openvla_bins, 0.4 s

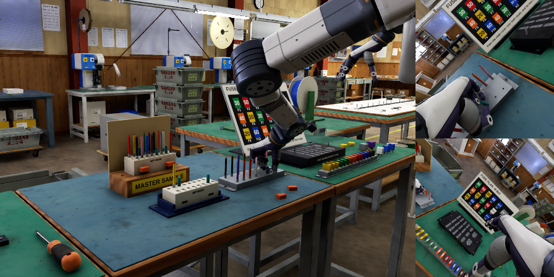R 546 -220 1364, -2 98 20, -80 -13 58, 96, tips 15 -12 123, 21 106 124, 4 106 125, -13 107 122, -28 104 102. L 188 110 1211, -6 96 28, 47 27 -84, 6, tips 18 -32 106, 18 -62 108, 6 -43 74, -10 -41 66, -21 -39 60. Base. Camera 372, 2 -98 -20

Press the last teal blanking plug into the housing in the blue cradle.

128 128 128 128 128 128 255 128 128 128 128 128 128 128 128 128 128 128 128 128 128 128 128 128 128 128 128 128 0 128 124 128 129 132 127 128 128 128 128 128 128 128 128 128 128 128 128
